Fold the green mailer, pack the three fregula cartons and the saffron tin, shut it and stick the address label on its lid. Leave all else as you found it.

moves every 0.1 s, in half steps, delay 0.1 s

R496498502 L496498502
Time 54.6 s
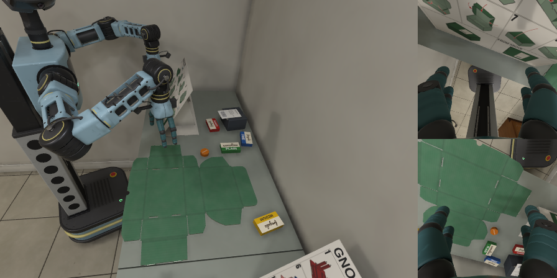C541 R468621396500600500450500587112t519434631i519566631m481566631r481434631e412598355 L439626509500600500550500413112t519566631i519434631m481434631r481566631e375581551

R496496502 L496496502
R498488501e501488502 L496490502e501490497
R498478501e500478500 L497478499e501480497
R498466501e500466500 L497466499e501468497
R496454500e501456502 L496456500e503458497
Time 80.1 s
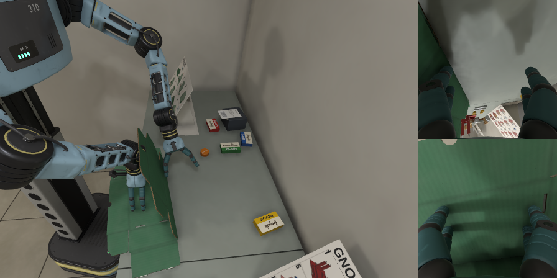C541 R448677369500600500491500600112t519434631i519569630m481568631r481433631e417576316 L484668395532585459593480532112t519566631i519438633m481435632r481566631e444570470

Ri500496502r500506503 Li500490496m500485493
R502514491500498492500i500496502m500488504 L495500495500502500500i500489496
R496510491501498469500t498502501i500495502r500507503 L499498494501506498500i500489495
R489504488504498448500m500487504 L498494492504510491500i500489495m500486493
R482502492508498430500i500493503 L491490490506508482500i500489495
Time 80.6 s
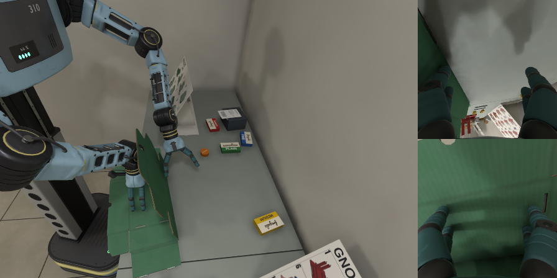C541 R448676368510600500491501600112t518434631i519570629m481565632r481436632e415576312 L484667395533585459593479530112t519566631i519435631m481433631r481566631e444570470

R478502493510498423500i500491504r500498499 L481486490510504475500
R476504496511498421500i500490504m500505498r500496498e433548469 L473482490513500468500i500493497m500490494
R479504499510498425500t500501501i500488505m500509497r500495498 L470482489515498469500m500491495
R482506500507498435500i500487505m500509497 L470488487514496480500i500496498
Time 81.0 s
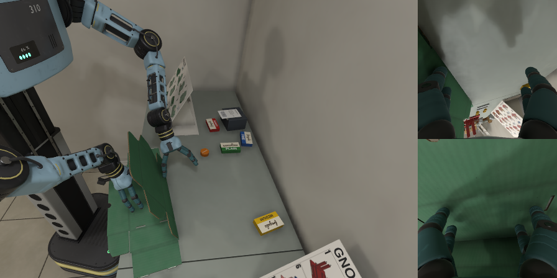C541 R445675367551586504491500600112t516433631i519571629m481558634r481437632e404582305 L482665394545581463589462526112t519566631i519431630m481431630r481566631e441574473

R485506499506498447500i500487505m500506498 L470496487513494495500m500492496
R487508499502498458500t502504502i500487505 L468504487515492502500i500496498
R491508498501500471500i500487505 L469508489516492504500i500495498m500493497
R494508499500500482500i500486505 L471508491514492505500m500494497
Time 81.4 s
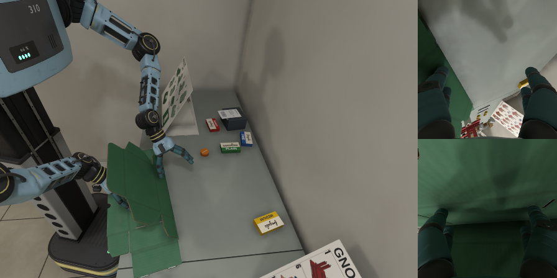C541 R444674368574566508490499600112t515432631i519569630m481565631r481434631e397588306 L478664392550582472586456525112t519566631i519435631m481430629r481566631e441575469

R498508499497500488500t503506502 L473510492510494506500t500491500i500506499m500510501r500491500
R498508499i500486505 Lt500488500i500508498m500512500r500488500
Rt504507502i500485505 Lt500489500i500506498m500511500r500488500
Ri500485504 Lt500489499i500506498m500510499r500489499
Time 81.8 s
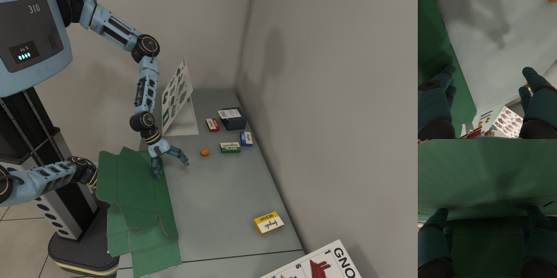C541 R443674368578561509490499599112t516432631i519568631m481565631r481434631e396589306 L475665391549584478587456525093t519557631i519447632m481444632r481558632e441576467

Rt504507502 L498502500502498500500t500489500i500508499m500511500r500489500
Rt505507502i500484504 Lt500490500i500502499m500504500r500490500
Ri500484505 Lt500495500i500504500m500505500r500495500
Lt500499500i500500499m500500499r500500499
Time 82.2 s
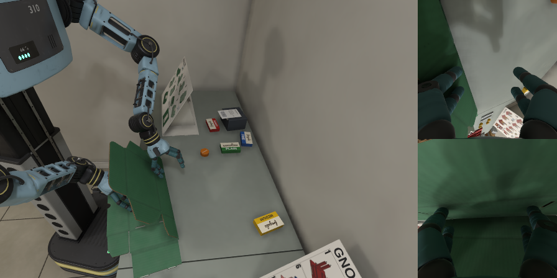C541 R443674368579561509489499599112t517433630i519568630m481565631r481434631e396589307 L475665391549585479586456525074t519545631i519454631m481453631r481546631e441576466

Rt505508503i500483505 Lt500495500i500509500m500509500r500493500
Lt500489499i500518499m500518499r500483499
R499510496499502504500 L504498501498502499500t500484499i500524498m500524498r500476498
R501512496499502511500i500482506 L516494504491504496500t500503500i500495500m500497500r500503500
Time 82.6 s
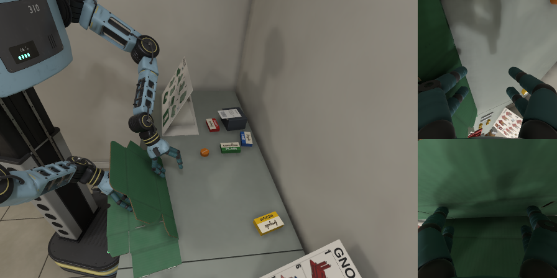C541 R443674368578562509489500599112t518433630i519568630m481565631r481434631e397589307 L475665391549585478586456525049t519535631i519469631m481468631r481533631e441576467

R505512497497502521500t504509503 L529492509483508496500i500486500
R510512498495502536500 L538496511477510497500i500483501m500482501r500514501
R512514497494502549500i500481506e541468500 L541506515475510508500i500492500m500487500
R514516499493502557500i500480506e551462506 L536518514478508526500m500491499
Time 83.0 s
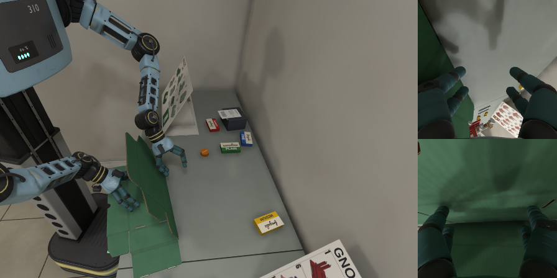C541 R444674368565575507489501599112t519434631i519569630m481565631r481434631e401585305 L480664393548581466588459526069t519542631i519457631m481457631r481542631e441575472

R514518499494502559500e555462515 L531526511480504544500m500494499
R512516499497502546500i500479506e544472518 L529520507483500541500m500497499
R506514499498504525500t503508503 L523506503m500501500
Ri500478506 Lm500504500
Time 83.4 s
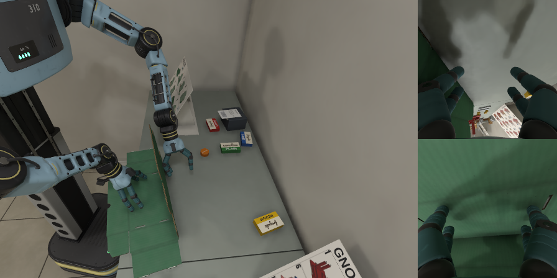C541 R446675368541591505488500599112t520433631i519568630m481565631r481434631e409578307 L485668394529585457594482528070t519543631i519457631m481452631r481543631e445568468

R499512496 Lm500505500
Lm500505500
Rt502510504 Lt500499500i500501500r500499500
R501514496499504506500i500479506 L502470510504498507500t500495500i500505500m500506500r500495500
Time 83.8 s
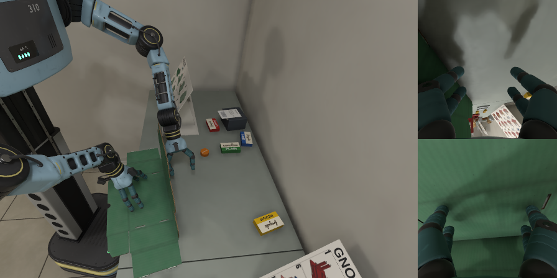C541 R446675368540591504489500599112t520433631i519567631m481565631r481434631e409578307 L485668394528586457594483528070t519543631i519457631m481457631r481543631e446568468

R503516495498504517500t501510504i500479506 L509426527509494520500t500494500i500506500m500507500r500494500e526428520
R507516494496502528500t501510503 L506388542513494526500i500510500m500505500r500490500e528398538
R507518494496502532500 L494370549516494525500t500495500i500506500m500505500r500495500
R505516497498502525500 L480366554519496518500t500495500i500505500m500505500r500495500
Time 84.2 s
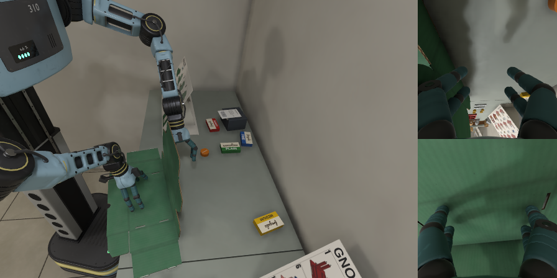C541 R447675368526596503489500599112t520434631i519567631m481565631r481434631e413575309 L486652401520591463595492531056t519537631i519465631m481464631r481535631e450553474

R503514497i500478506 L471366557521498509500t500495500i500505500m500505500r500495500
Rt500510503 L462370557522498505500t500495500i500505500m500505500r500495500
Rt500510503i500480505m500499500r500501500 L454374555523500501500t500495500i500505500m500505500r500495500e478412555
R504500493497502505500t499507502i500489503m500495502r500505502 L430394542522500499500t500495499i500507499m500507499r500493499
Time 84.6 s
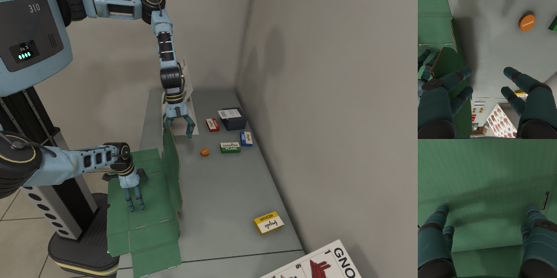C541 R447676368520598502489500599112t519434631i519566631m481565631r481435631e415575311 L481629411518595474594491531045t519531631i519469631m481469631r481530631e447537486

R512480489496500517500t499510503i500484504m500486504r500514504 L400424522521498495500t500487497i500520495m500520495r500480495
R526472481497496521500t499520504i500468505m500469505r500531505 L375458502519498493500t500479493i500531488m500531489r500469488
R538474472498490517500t500531503i500451500m500450500r500550500 L359482489516498490500t500502501i500497501m500497501r500504501
R547484464499486513500t500534500i500449493m500447493r500553493 L356506478514502488500i500487503m500487503r500514503
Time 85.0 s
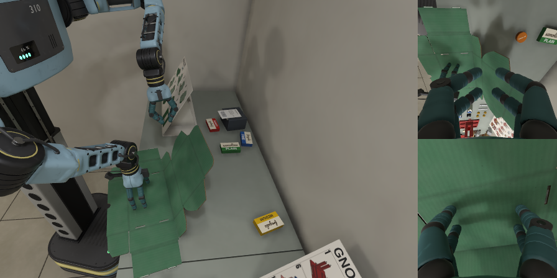C541 R451672365510600501487500599069t518453635i519539636m481540637r481460637e417571311 L462619413522596485594483531008t519515627i519491625m481491625r481509625e445529488

R552494458498484509500t500490496i500518495m500518495r500482495 L360526467511504485500t500511504i500483506m500484506r500517506e536528421
R554496458498484509500t500490496i500523496m500523496r500476496 L373552453504508484500t500507501i500488502m500488502r500512502e542548395
R554498458498484509500t500503498i500509499m500509499r500491499e507496511 L391574442501512485500t500501500i500497501m500497501r500503501e534576380
R555498458498484507500t500518497i500491496m500491496r500509496e513496518 L402588436496516484500t500505500i500494500m500494500r500506500
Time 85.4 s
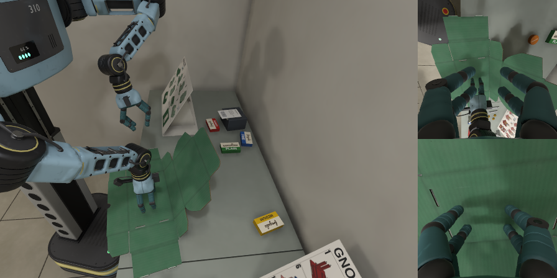C541 R460672358504600501477500597066t519457633i519539633m481540633r481460633e419569312 L440627406531595489593473526040t519528631i519473631m481473631r481528631e452537472

R554500458498484507500t500505498i500499498m500498498r500502498e514500521 L408594434494516485500t500501500i500498500m500498500r500501500
R542498469499488504500r500495498 L411598431494516483500t500505500i500495500m500495500r500505500
R522498482499492502500 L419602429494516483500t500501500i500499500m500498500r500501500
R507508494 L430606426495516481500t500503500i500496500m500496500r500504500
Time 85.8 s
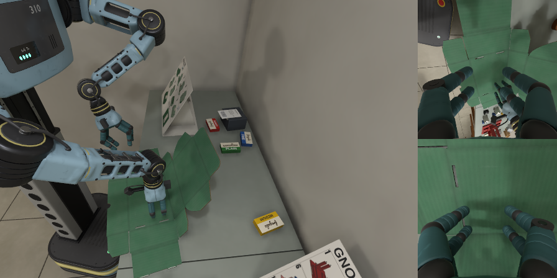C541 R468672352500600500469500595057t519463631i519536631m481536631r481464631e420569314 L425644394539591484592464519047t519532631i519469631m481469631r481531631e450557450

R500520500 L444610423495516481500t500501500i500498500m500498500r500502500e434620424
R498532500 L458614422495514481500t500502500i500497500m500497500r500503500e416632459
R498536500 L466618422497514480500e398638486
R499528502 L476594444498512484500e411608497
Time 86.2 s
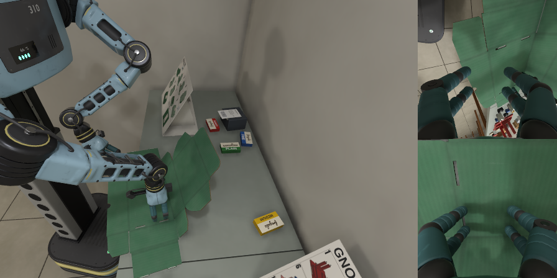C541 R468676352500600500469500595059t519462631i519538631m481537631r481462631e420572318 L417664379547585478588454512050t519533631i519467631m481467631r481533631e437579439

R498518500 L485556473500508490500e445562501
R498518500m500501500
hold
Rt500500501m500502501
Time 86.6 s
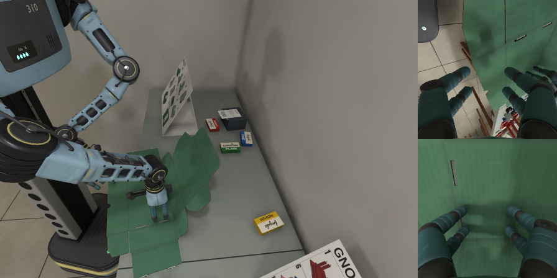C541 R468676352500600500469500595060t519462630i519537631m481537630r481462631e420573318 L415671376551583477586450509051t519534631i519466631m481466631r481534631e430587439

Rm500502501
Ri500501501
hold
Rt500500501m500503501 L507502502
hold
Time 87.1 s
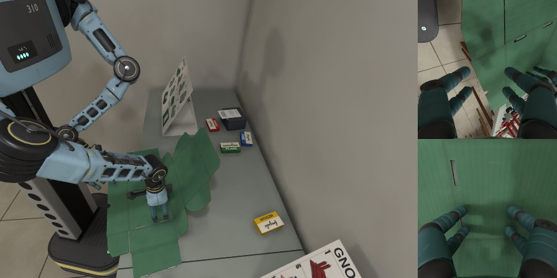C541 R468676352500600500469500595059t519462631i519537631m481537631r481462631e420572318 L415671376550583476586450509051t519534631i519466631m481466631r481534631e430587440

L507502502
hold
Ri500502501
Rm500504501
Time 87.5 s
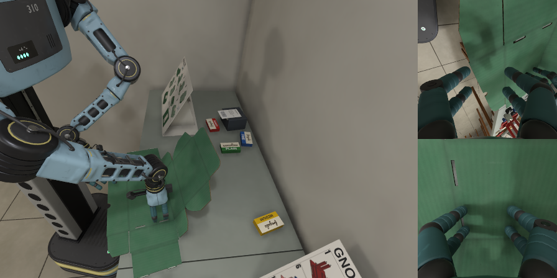C541 R468676352500600500469500595059t519462631i519538631m481537631r481462631e420572318 L416671376550583477586450509051t519534631i519466631m481466631r481534631e430587440

hold
L502508501
L507522502e484516512
Rm500504501 L509534504e477528522
L512540505e471532526
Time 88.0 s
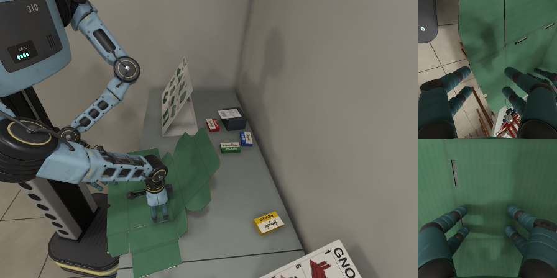C541 R468676352500600500469500595059t519462631i519538631m481537631r481462631e420572318 L416674376550583477586450509051t519534631i519466631m481466631r481534631e428589442

L518538508e477526524
L529528509
Ri500502501m500505501 L538516513
L541506515
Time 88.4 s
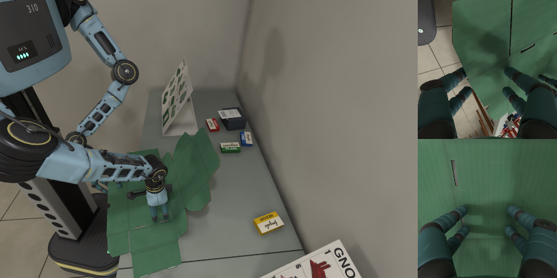C541 R468676352500600500469500595059t519462631i519538631m481537631r481462631e420572318 L421679378551583477586450509051t519534631i519466631m481466631r481534631e426592445

L536496514
L525482508
Rt499499501 L513470503i500502500m500502500
Rt499498501 L509462502500496500500
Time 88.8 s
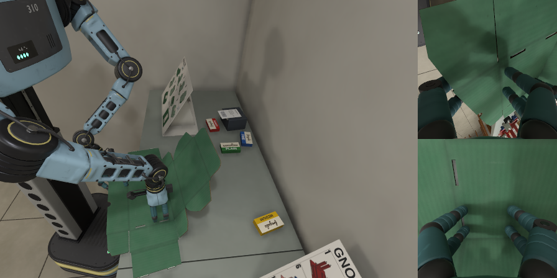C541 R468676352500600500469500595059t519463631i519538631m481537631r481462631e420572318 L425677380550583476586450509054t519534631i519464631m481463631r481534631e429590448

L509458502499492504500t500498500i500504500m500504500r500496500
Rm500505500 L512458505498486509500t500491499i500514498m500514498r500486498
L515458509497480513500t500483496i500525494m500526494r500475493
Rt499498500m500506500 L521458511498476515500t500475492i500538486m500539486r500464485
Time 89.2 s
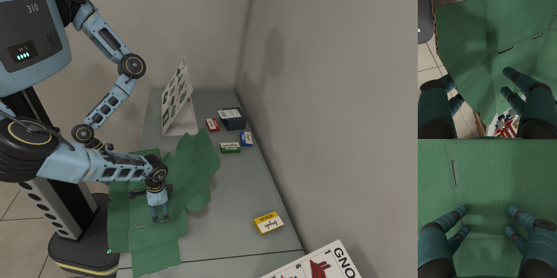C541 R468676352500600500470500595059t519463632i519538631m481538631r481462631e420572318 L426671381549585479587454515037t519526630i519473630m481471630r481523630e432588451

L528462512496474516500t500485494i500526490m500528490r500476490
L534466514496472516500t500510504i500491503m500492503r500515505
Rt499497500 L541474515496474516500t500514506i500484506m500483507r500522509
Rm500503500 L543484516496480516500i500482506m500482506r500522508
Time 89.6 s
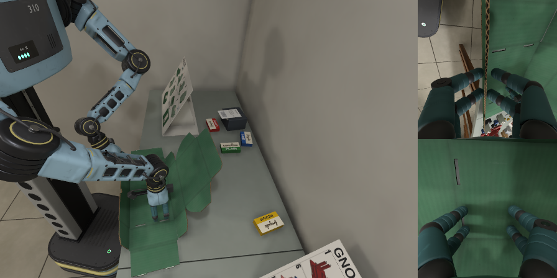C541 R469676352500600500470500595060t518463631i519539631m481540631r481462631e420572319 L431665383543589484588463530027t519522630i519479630m481478630r481516628e435585456

Ri500500501m500502500 L547496515496488516500t500500501i500492503m500493503r500507503
L551506516495494514500i500498502r500500501
Ri500499500m500500501 L551514516496498509500t500498500i500501499m500501499
Rt500497501 L547522515497498505500t500495498i500516496m500515496r500489497
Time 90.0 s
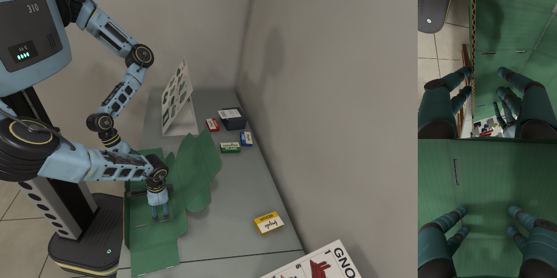C541 R469676352500600501470499595060t518462631i519539631m481541631r481462631e420573319 L438665386536592483589472536039t519522631i519467633m481467633r481524631e437582461

Rm500499500 L540526513t500487495i500530490m500528491r500477491
L533526510t500483494i500536487m500532489r500473488
Rm500498500 L524520506t500492497i500523492m500517494r500486494
Lt500496500i500514496m500508498r500493498e505494497
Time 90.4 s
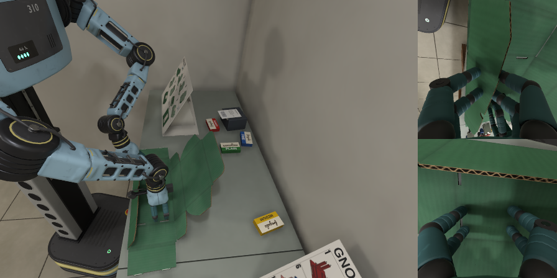C541 R469676352500600500470500595061t518461631i519538631m481539631r481462631e420573319 L443669387535592482589473536008t519510626i519486628m481487626r481508626e437582463

L504504501501500504500t500497500m500507499r500491497
Ri500500501m500499501 L491494496497500513500t500495499i500513496m500508498r500490496
L475488490494500524500t500494498i500514495m500510497r500488495
L466484486490500535500i500513494m500511496r500489494
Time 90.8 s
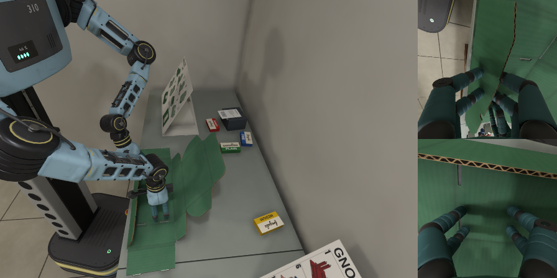C541 R469676352500600500470500595061t518461631i519538631m481539631r481462631e420572319 L441668387528594481591481537002t519508627i519490627m481488627r481505626e439580464

L461484485487500547500t500495498i500511496m500512496r500490495
Rt501500500 L463488484484500553500t500494497i500508497m500515494
L467490483482500554500t500492496m500517492
L469492485483500547500t500490495m500519490r500493496
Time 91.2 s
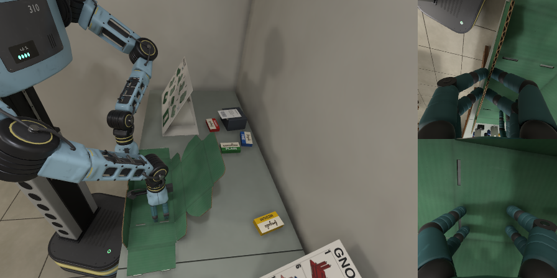C541 R468676352500600500468500595061t518460631i519537631m481538631r481462631e420572318 L434667385500596473593510537000t518510628i519495626m481487629r481501625e440578467

Ri500502500 L477494489486498536500t500489494m500520488
Rt500502501i500502501 L484494494t500487494i500507496m500522488r500493496
Lt501486493i500508496m500523487r500492496
Lt501485492i500509495m500524485r500491495
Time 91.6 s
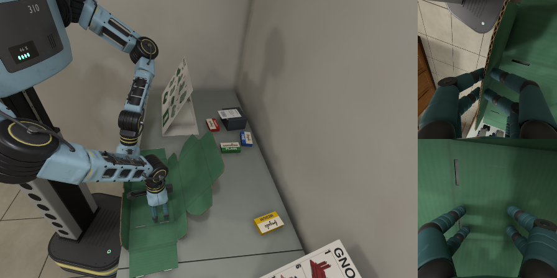C541 R468676352500600500468500595061t518460631i519537631m481539631r481462631e420572318 L432667383486594468590526536000t518511628i519495626m481487629r481501625e440578467

Rt500501500i500500501m500498500r500501500 Lt501484492m500525485
Rt500504500i500494500m500493500r500506500 Lt500483491i500510494m500526483r500490493
Rt500508499i500488499m500488499r500512499 Li500511494m500527483r500489493
Rt500510499i500485498m500485498r500515498 Lt500482490i500512493m500528481r500488492
Ri500487499r500512499 L499494504499500502500i500513492m500529480r500487492
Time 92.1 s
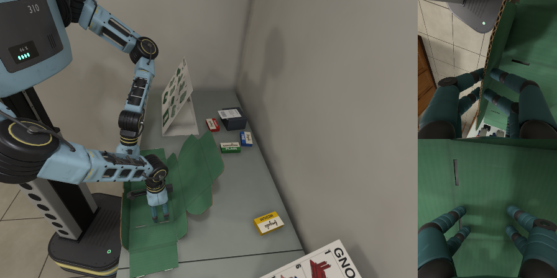C541 R468676352500600500468500595059t519461631i519536631m481535631r481468630e420572318 L431666383486594468590526535000t518510627i519495626m481487629r481501624e440578468

Rt500507500i500491500m500493500r500506500 L506494509499504502500t501482489i500514491m500529479
Rt500505500i500497500m500499500r500497501 L515496513500506500500t501481489i500515491m500530478r500486491
Rt500502501i500499501m500504501r500494501 L520496516500508500500i500516490m500531477r500485490
R493510498t500501501i500500501m500505501r500493501 L520496514500508500500t500481489i500517489m500531476r500484489
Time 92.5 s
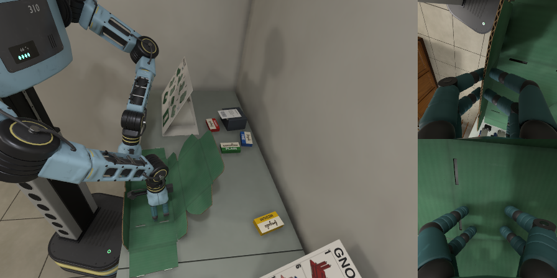C541 R469676352500600500469500595053t519465630i519534630m481529630r481474630e420572318 L434666384485594468591526532000t519509626i519495626m481488628r481501624e440577468

R493492498t500500501i500500501m500506501r500492501 Li500519488m500532475r500483488
R493460496t500510499i500483498m500490499r500511498 Lt500481488i500520487r500482487
R497414495t500521495i500467491m500472492r500530491 Lt500481488i500521487m500533474r500481487
R507392486497488497500t500531489i500454479m500456480r500545479 L496498501
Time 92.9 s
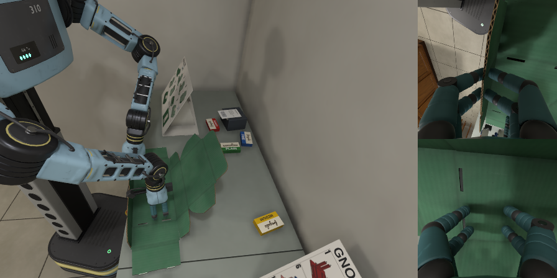C541 R468670352500600500469500595032t519474630i519522629m481523630r481478629e420568314 L436666385484593468592526530000t518508626i519494626m481489628r481501624e441576469

R523410468495464495500t500500502i500501502m500501502r500498502e507442461
R539444447492444492500t500497503i500506505m500505504r500493505
R550476436489432490500t500491506i500520510m500514507r500484508
R553494431489428488500
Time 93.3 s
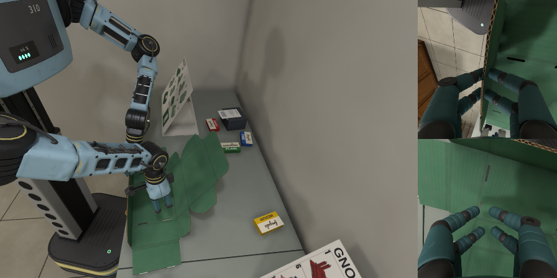C541 R474658344506600497444506583018t519480630i519514629m481515629r481485629e421560307 L435666385484593468592526530000t518508626i519494626m481489628r481501624e441576469

R553504429489426488500
R553506429489424488500
R555506429487424489500 Lm500533473r500481488
R561514440489432488500
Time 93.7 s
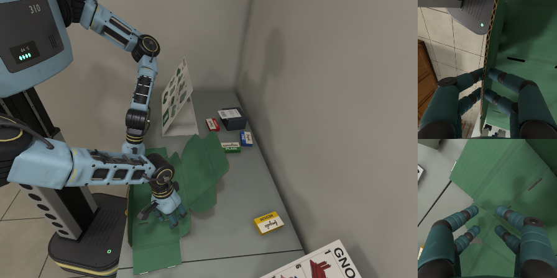C541 R484659332514599495414515549025t519479631i519520631m481520631r481480631e420561307 L436666385484594468592526530000t518508626i519494627m481489627r481501624e441576469

R572532460491448490500
R575544477494464491500
R552534493497480495500
R523518501 Lt500481488m500533472r500482489
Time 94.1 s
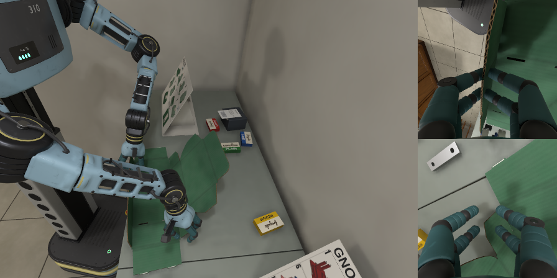C541 R497665326519598496405519525025t519479631i519521631m481520631r481479631e422569319 L436666385484594469592526530000t518508626i519494627m481489627r481501624e441576469

R504504501497498497500 L499500502
R498500500
hold
hold
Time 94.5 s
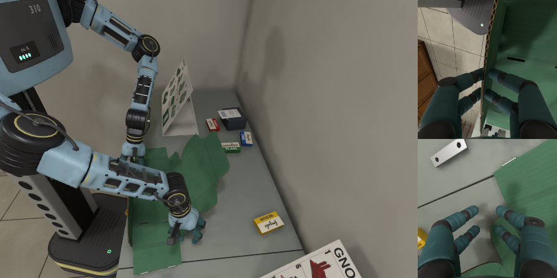C541 R498666326520598495405521524025t519479631i519521631m481520631r481479631e423570321 L436666385484594469592526530000t518508626i519494627m481489627r481501624e441576469

L498500500500500500500
hold
Li500520488m500534472r500482490
R495496503
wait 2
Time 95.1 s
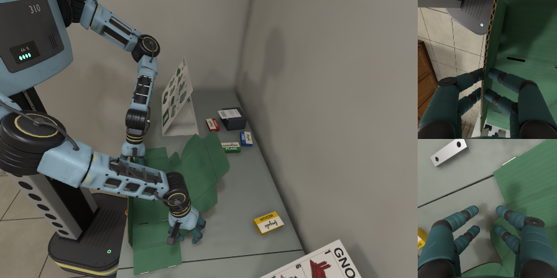C541 R497666326520598495405521524025t519479631i519521631m481520631r481479631e423570321 L436666385484594469592526530000t518508626i519494627m481489627r481501624e441576469

hold
R484524510
R469544518t500501500i500499500m500499500r500502500 Lt500481487m500534471r500483490
R453544520500500498500t500505499i500493498m500493498r500507498e488510486
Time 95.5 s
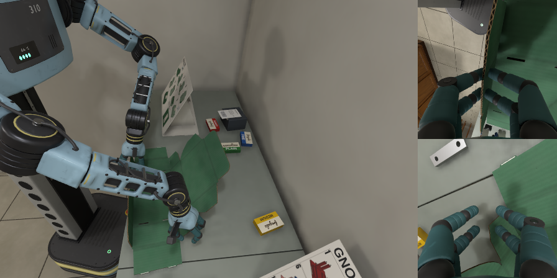C541 R496668327520598495405521524025t519479631i519521631m481520631r481479631e422572322 L436666385484594469592526530000t518508626i519494627m481489627r481501624e441576469

R440522517499500496500t500501500i500499500m500499500r500501500e490484449
R427496512499500494500t500505499i500492498m500493498r500508498
R417480514498500492500t500500501i500501501m500501501r500502500
R418468526499500488500
